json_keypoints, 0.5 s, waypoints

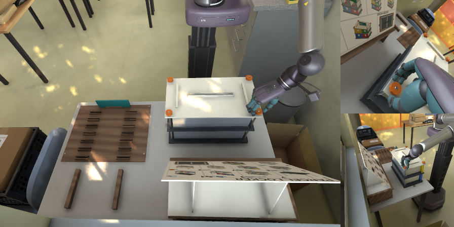R 528 182 253, 0 1 -100, 20 -98 -1, 32, tips 15 23 124, 23 71 125, 6 70 125, -10 39 64, -22 39 59. Base. Camera 999 -123 917, -57 -6 -82, -3 100 -6
{"arm": {"points": [528.7, 180.7, 372.8, 523.2, 207.0, 253.0, 533.4, 156.2, 252.6], "thumb": [14.8, 23.5, 123.9], "index": [23.5, 70.5, 125.4], "middle": [5.9, 70.2, 125.3], "ring": [-9.7, 39.2, 64.2], "little": [-21.7, 39.1, 59.1]}, "base": [0.0, 0.0, 0.000]}

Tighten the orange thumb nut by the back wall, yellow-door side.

{"arm": {"points": [527.4, 179.4, 371.5, 502.2, 187.0, 251.6, 551.6, 171.3, 251.4], "thumb": [14.4, 22.7, 124.7], "index": [23.5, 70.4, 125.5], "middle": [5.5, 70.9, 125.3], "ring": [-9.7, 40.2, 65.6], "little": [-21.5, 39.1, 59.2]}, "base": [0.0, -0.1, 0.000]}
